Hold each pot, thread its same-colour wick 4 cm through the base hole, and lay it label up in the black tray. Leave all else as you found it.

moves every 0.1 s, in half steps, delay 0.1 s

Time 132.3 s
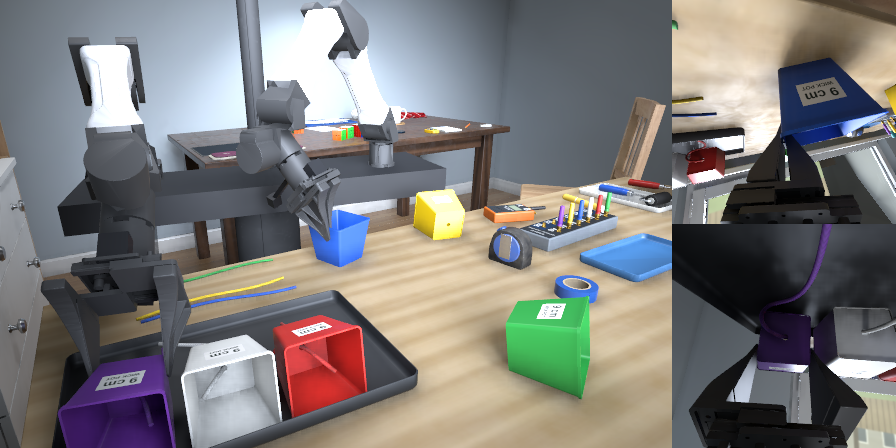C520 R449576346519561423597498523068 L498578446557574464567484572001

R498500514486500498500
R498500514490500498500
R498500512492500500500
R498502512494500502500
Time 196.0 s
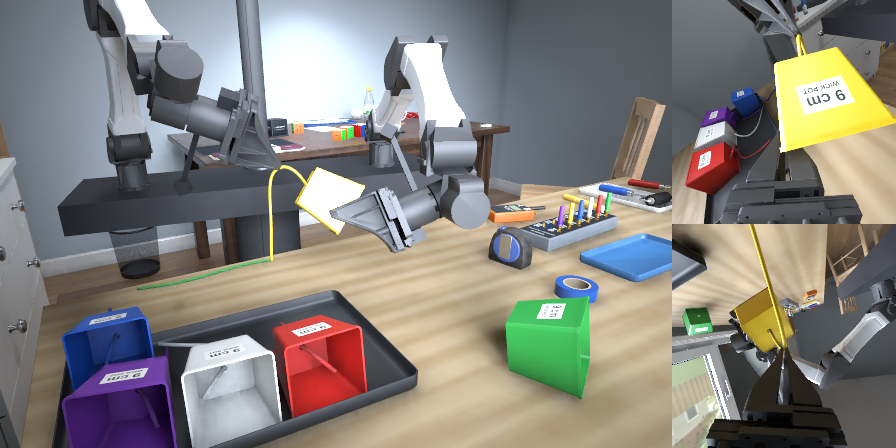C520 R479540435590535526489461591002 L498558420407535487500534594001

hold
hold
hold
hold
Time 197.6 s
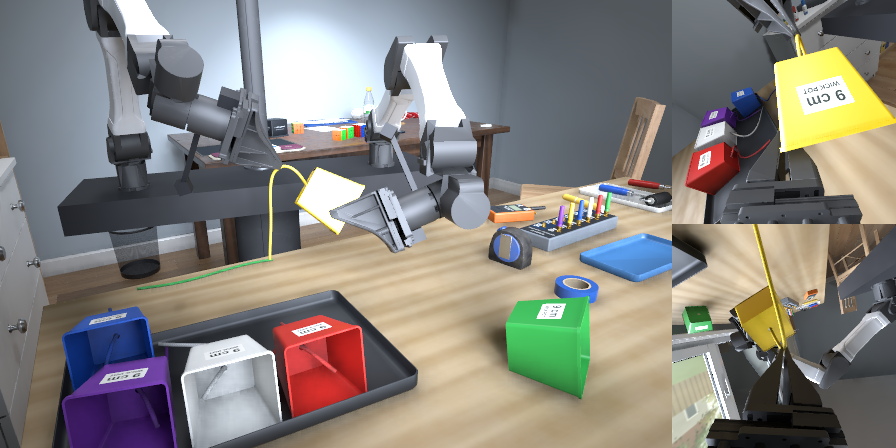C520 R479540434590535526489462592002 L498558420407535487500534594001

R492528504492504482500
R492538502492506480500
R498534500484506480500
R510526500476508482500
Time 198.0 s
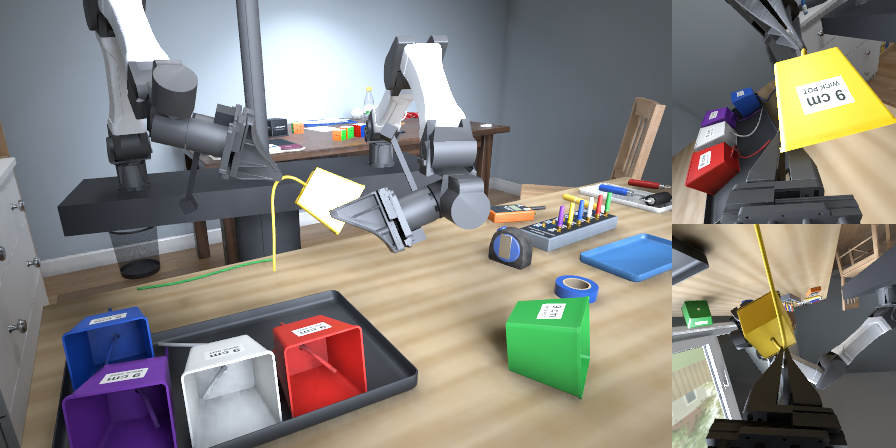C520 R478546434594527522488467594002 L498558420407535487500534594001

R514516500472510492500
R516510502474510504500
R518506504476510514500
R516500504478512522500
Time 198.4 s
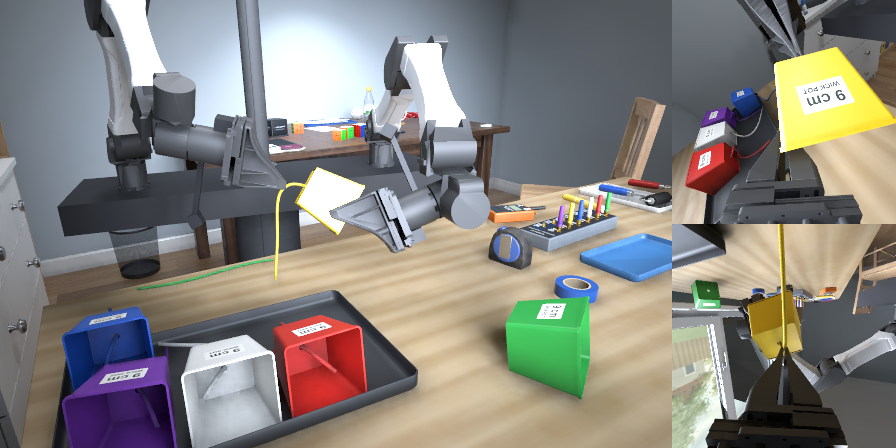C520 R481548433596524512492486599002 L498558420407535487500534594001

R516492500478512526500
R520480492476510524500
R522474486476510520500
R520476488478510520500
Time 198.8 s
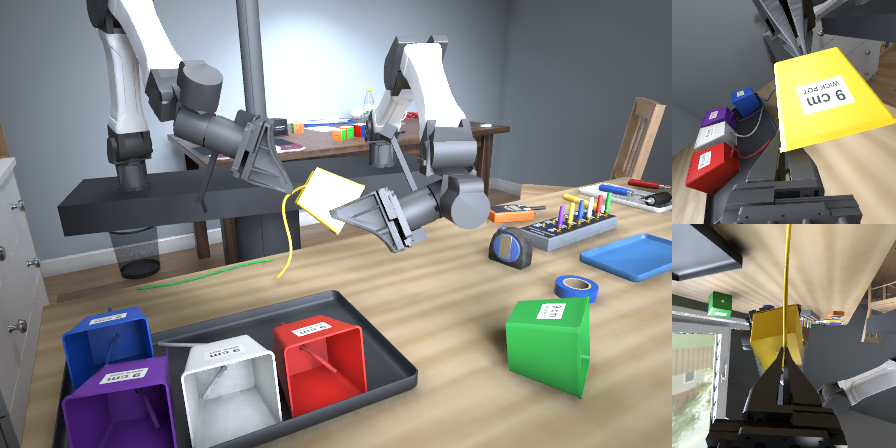C520 R485550434591542499501500600002 L498558420407535487500534594001

R518480492480508518500
R514482496484506514500
R510482496
R506480496494502502511
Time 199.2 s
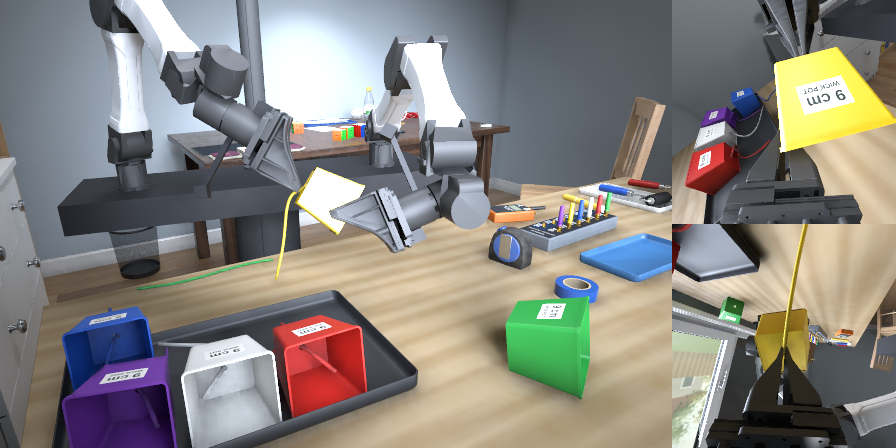C520 R487550433585552490506510599002 L498558420407535487500534594001

R506480496
hold
hold
R504480498494498500540
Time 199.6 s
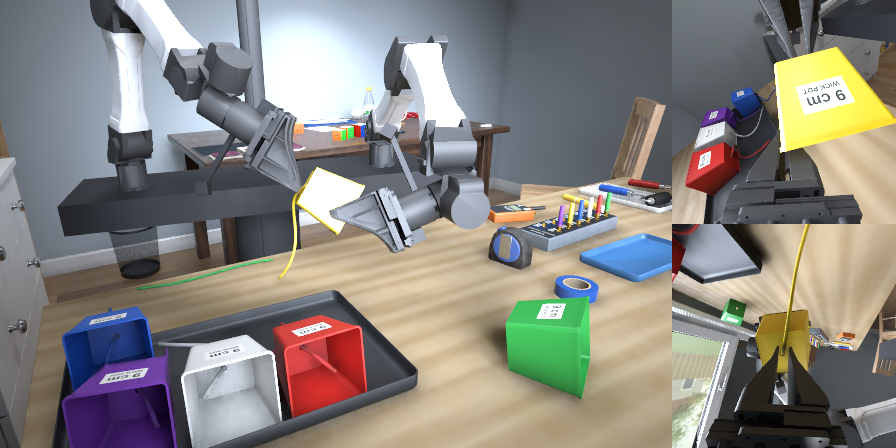C520 R487550433584553489507510599013 L498558420407535487500534594001

R500474498492498508540
R498470500492498518540
R498476500492496528500
R498484500492494532500
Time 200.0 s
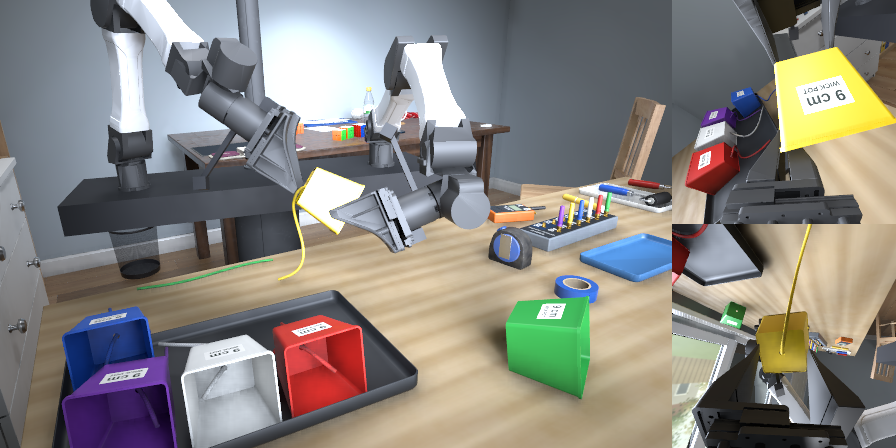C520 R486548433579561489505513599075 L498558420407535487500534594001

R500490500492494534500
R500496500492496536500
R500502502492496538500
R500502504492496540500
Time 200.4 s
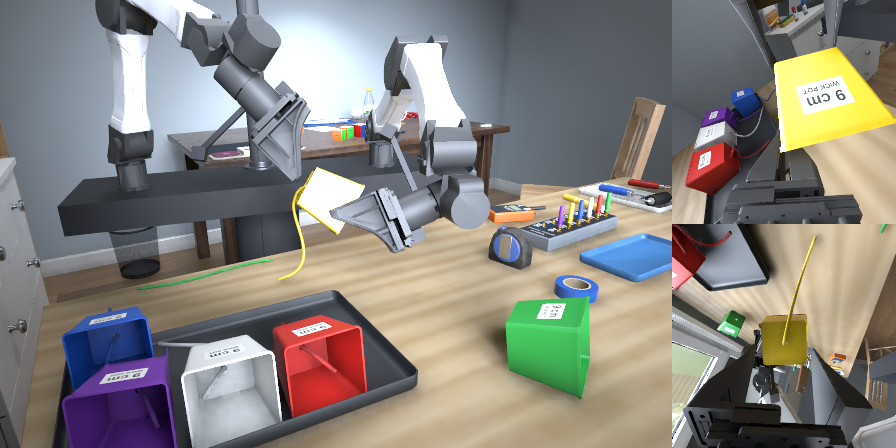C520 R486545433566574487499518598075 L498558420407535487500534594001

R504500504492494538500
R506498502492494536500
R506498502492494532500
R506500502494496530500
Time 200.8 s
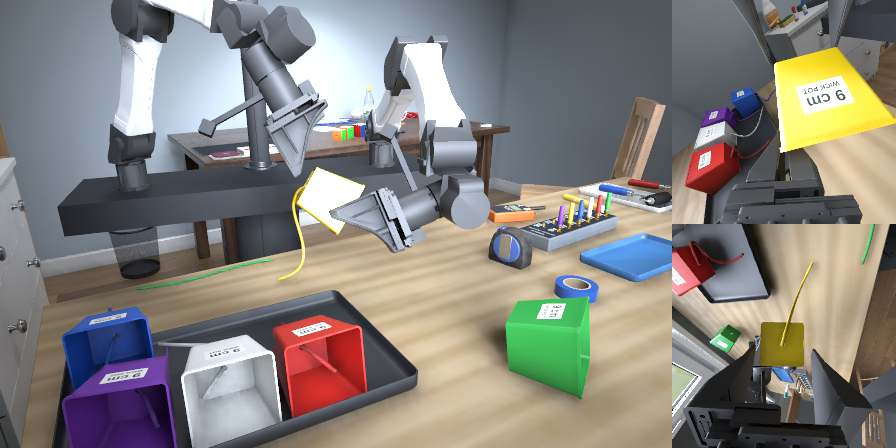C520 R487544434544588484491523597075 L498558420407535487500534594001

R504502502496496526500
R504502500496496518500
R502504500498498512500
R502504500
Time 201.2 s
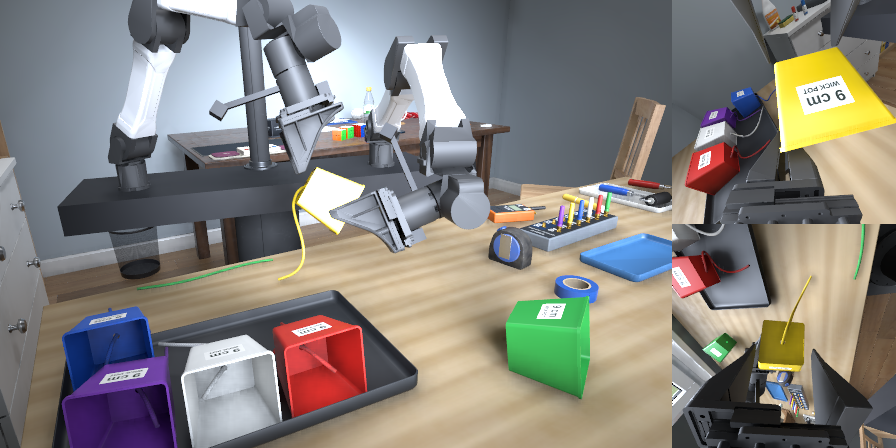C520 R487544434533593482486524596075 L498558420407535487500534594001

hold
hold
hold
R512510498498500500500
R522516494498502498500
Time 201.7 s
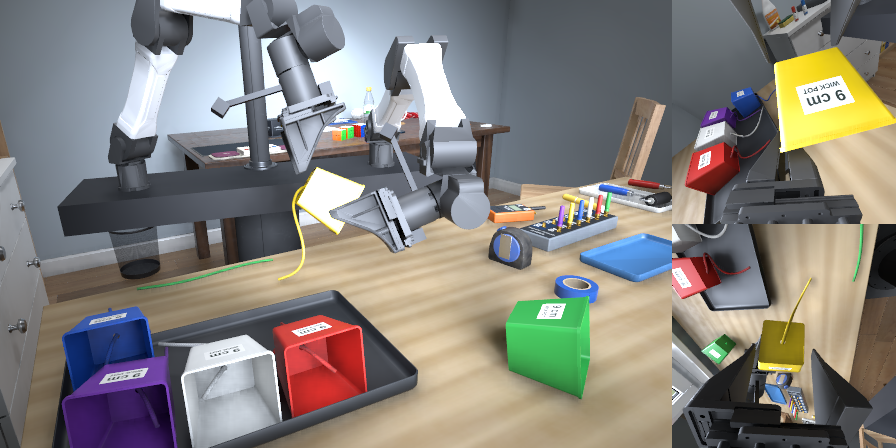C520 R487544434532593482486524596075 L498558420407535487500534594001

R532520494
R534522494
R532518496
R526514498
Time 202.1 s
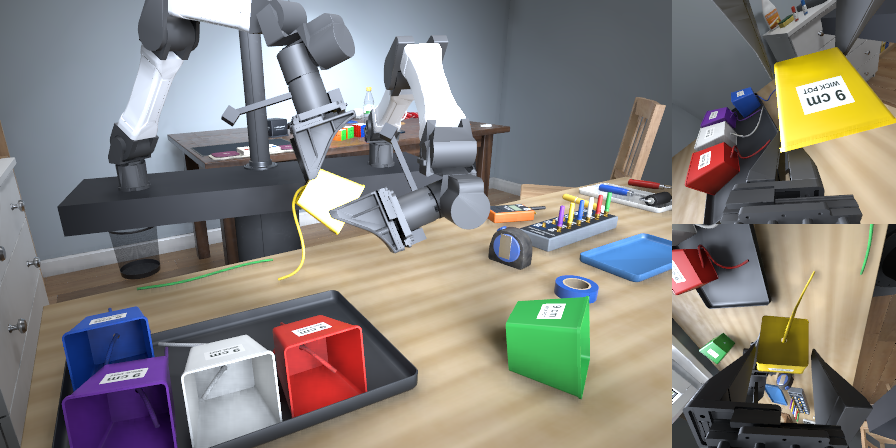C520 R493547433532593481486524596075 L498558420407535487500534594001

R518510498
R510508498500502500485
hold
hold
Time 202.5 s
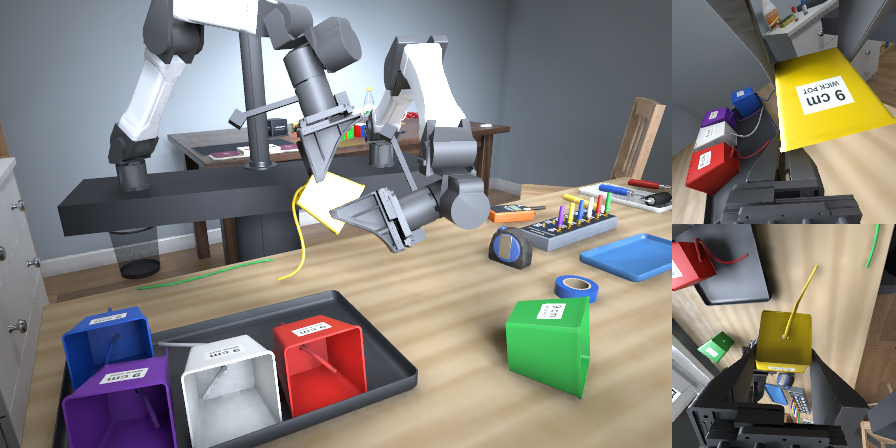C520 R494548433533593481487525596067 L498558420407534487500534594001

hold
R506506500500502500500
hold
R506506500500502500490
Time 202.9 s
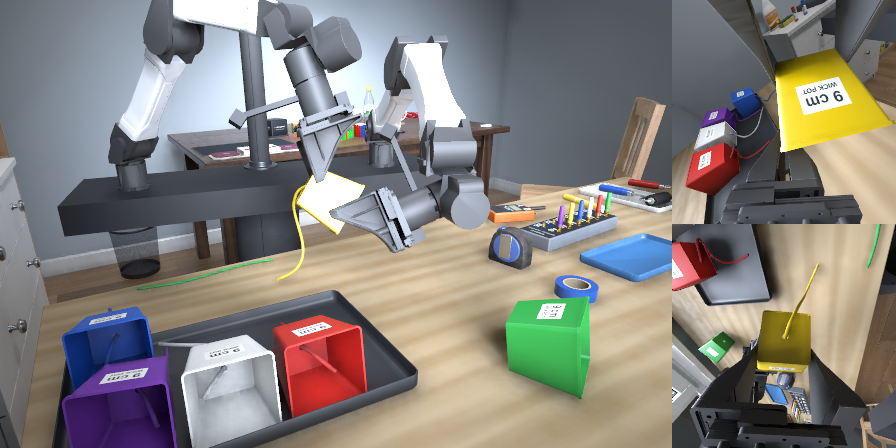C520 R494547433533593481487525596067 L498558420407534488500534594001

hold
hold
hold
hold
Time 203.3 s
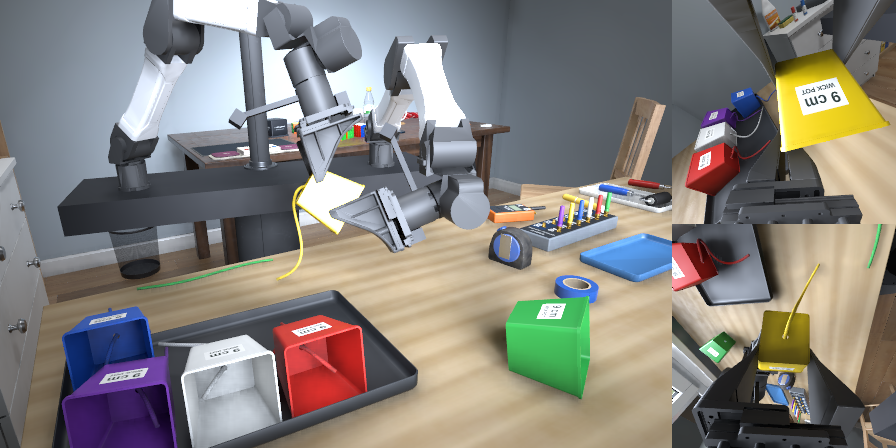C520 R494547433533592480487525596064 L498558420407534488500534594001

hold
R504506500500502500504
hold
R506508502
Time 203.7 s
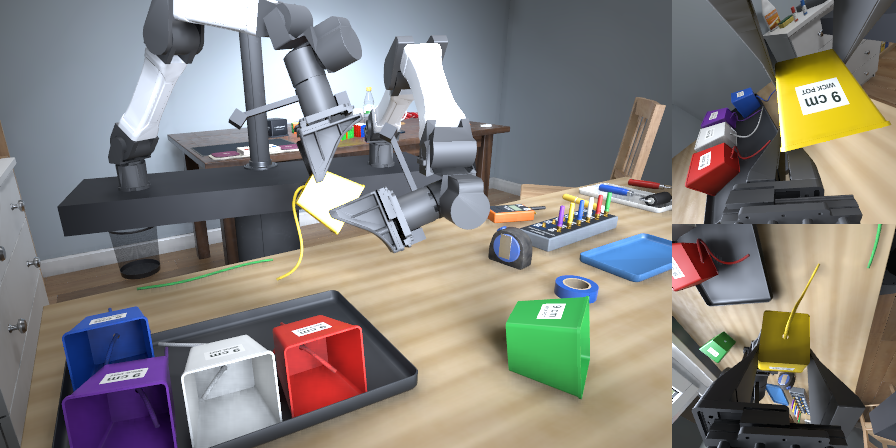C520 R494547433533592480487525596065 L498558420407534488500534594001

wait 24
L500500500500500500500
hold
hold
hold
hold
L500500500500500500500
hold
hold
hold
L500500500500500500521
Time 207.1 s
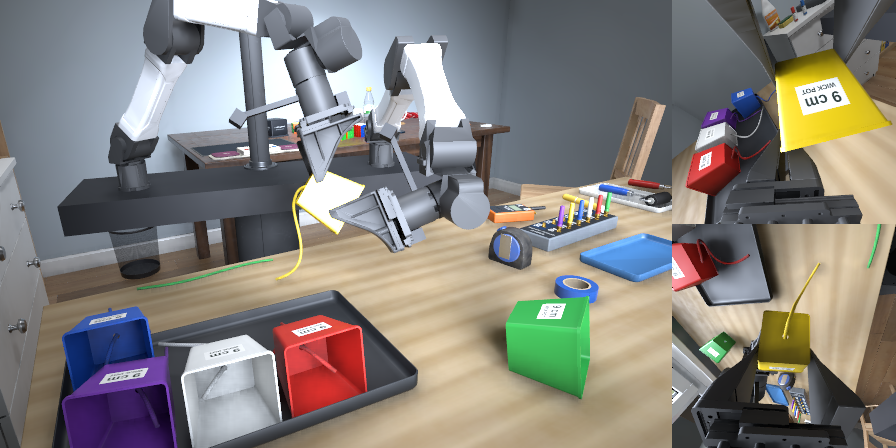C520 R494547433532592480487525596065 L498558420407534487500534594001

hold
hold
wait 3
R490478500504510498500 L520502498502500502500
R474452500506520496500 L542506496
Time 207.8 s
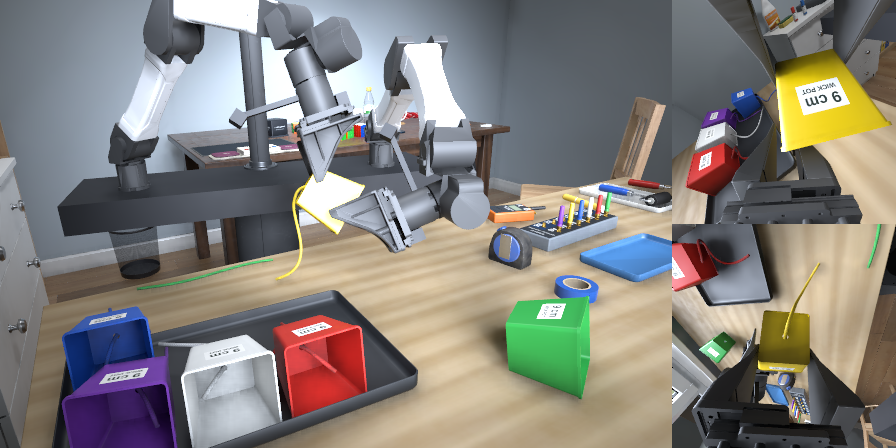C520 R494547433532592480487525596064 L498558420407534487500534594022

R462438504510528498500 L566510494500500500500
R454434504512536498500 L582516498498500496503
R454442500512538502500 L584532500494500480500
R456458502514538504500 L578548498486502462507
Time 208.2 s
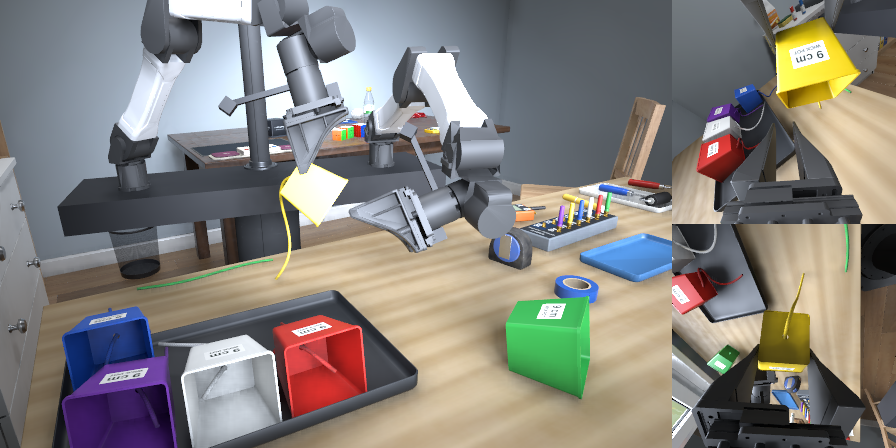C520 R487543434526595482502518598064 L509558419407535487501536593025

R462466502512540506500 L568542482474504448500
R464480502512540506500 L564530466466504442506
R470494502512540506500 L564516452462500438500
R478506500512540504500 L560502442462498440507
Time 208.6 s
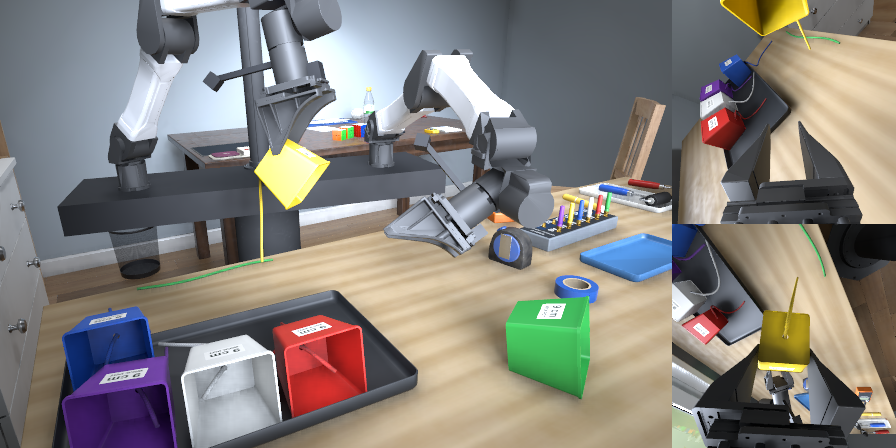C520 R479535435519597484527510596064 L522567417421559483515545588038

R490510498508542500500 L556492434462496440500
R500508494506542496500 L552492432464494442507
R510516490504542492500 L548492428464494442500
R518522484502540490500 L540494432466496442507
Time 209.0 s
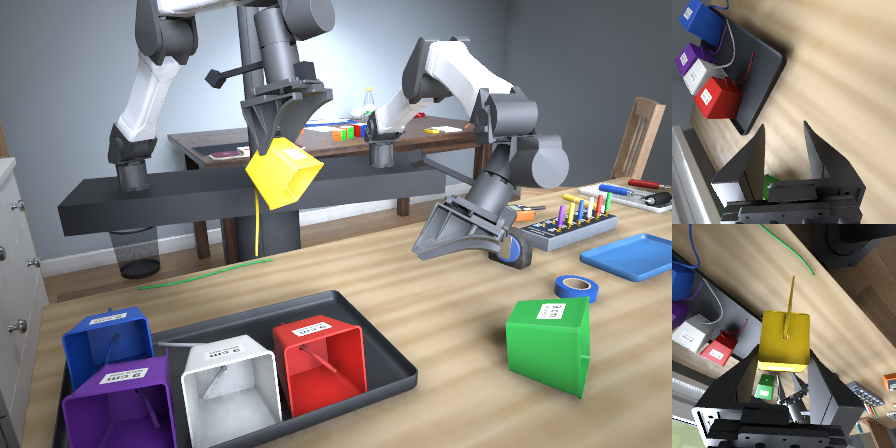C520 R477535435516598486552504585064 L533571407450580467534553578052

R522526474500542490500 L536496434468496440500
R520526464498540490500 L530496438470498440507
R522526442490538488500 L524496442472500440500
R524526420484534486500 L518496446474500438506
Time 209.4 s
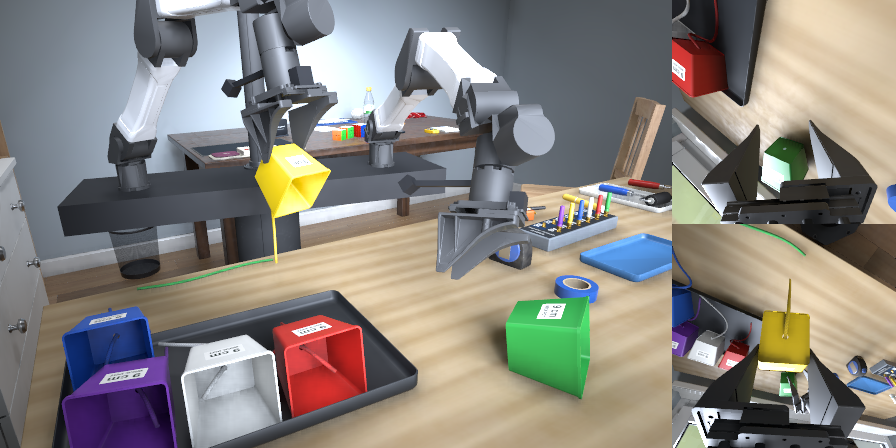C520 R480538431519597482573499568064 L541574394485585450552550569066

R526544412480528488500 L514496452476500436500
R526566414478524488500 L510496456478498436503
R524582420478522488500 L512506464482496438500
R516592432482522490500 L514516468484492440500
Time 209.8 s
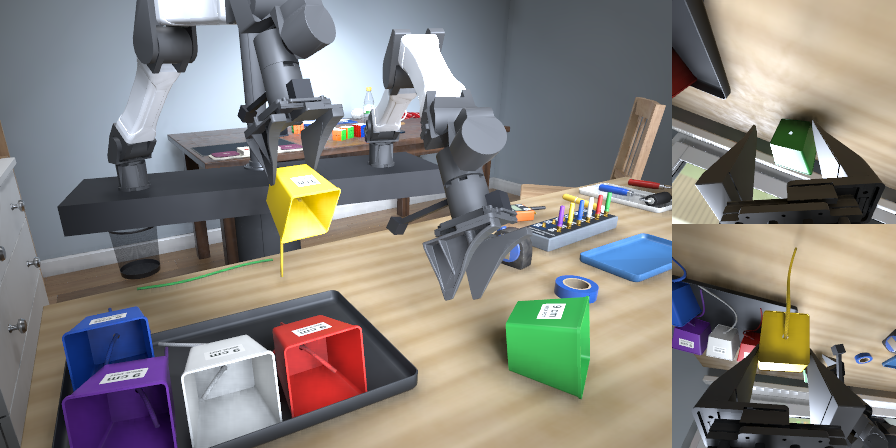C520 R486545416523591466584499554064 L544579386520578440569532565075

R508594448484520494500 L520520472484488446500
R500592466488516496500 L520526482488486456500
R494582480494512498500 L518534494494486468500
R494566488498510500500 L512540502500490478500
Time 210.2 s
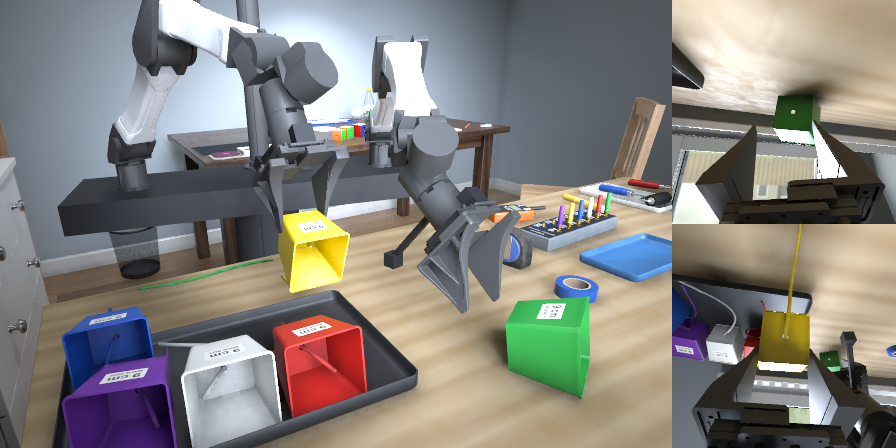C520 R489560407524585453590499544064 L548576379550556434572515568075

R494544492 L506536504502494488500
hold
hold
hold
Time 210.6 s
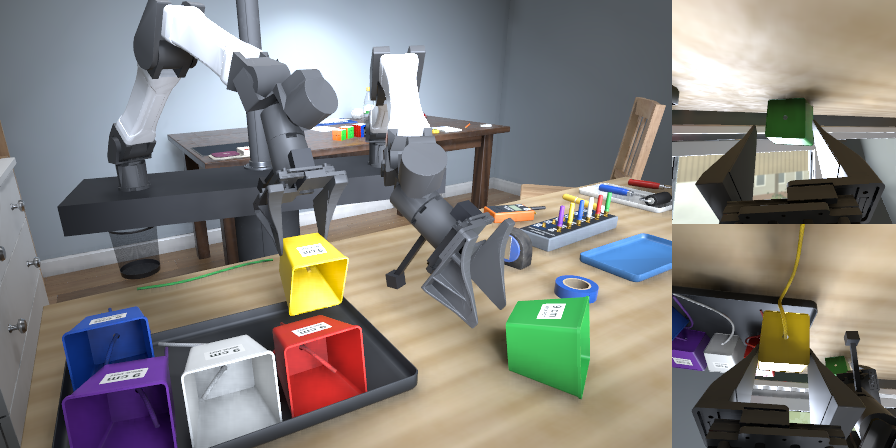C520 R489567405523584451591498541064 L551580380558551437569509571075

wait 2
R496522496 L506508488498500502500
R496526494 L516508480498500506500
R496530488498502500500 L524510474500502506500
R498528484494502500500 L536514476
